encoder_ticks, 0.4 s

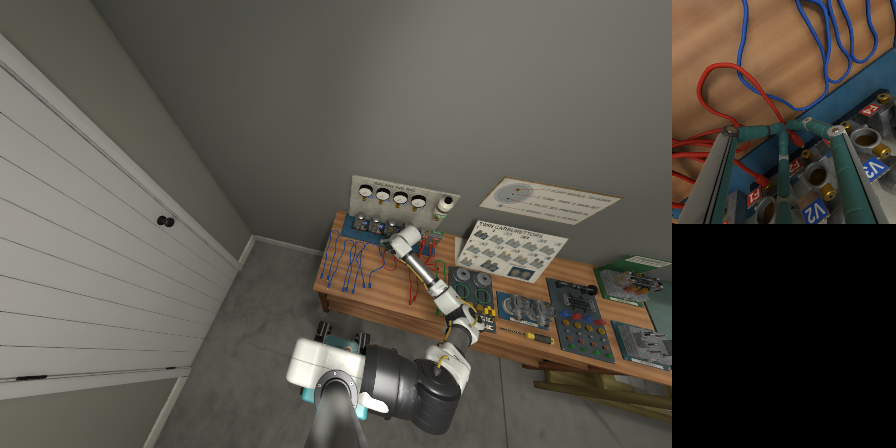R joints 41 34 -60 97 47 -76 25, 619 -127 47, 24 18 -95, 86 42 30, 1, tips 0 -4 199, 9 5 200, -5 2 200. Torso joints 535. Base. Camera 41 9 1184, 49 13 -86, 25 -97 0
2519,2438,1370,3153,2586,1187,2332,1,0,-4,199,9,5,200,-5,2,200,535,0,0,2048

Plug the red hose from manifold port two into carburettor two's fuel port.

2533,2426,1372,3118,2597,1192,2312,39,0,19,188,-25,-14,183,26,-15,182,535,0,0,2048
